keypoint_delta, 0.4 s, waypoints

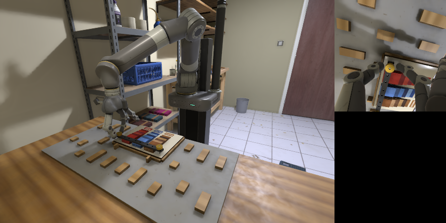R -239 336 658, -1 100 0, 36 0 93, 32, tips 0 -29 176, 30 124 157, 0 26 178, -30 124 158. Base. Camera 408, -1 35 94, 100 3 0

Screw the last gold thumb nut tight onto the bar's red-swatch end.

R503485498498499488507499513t500491500i500500500m500510500r500501500 B501500500
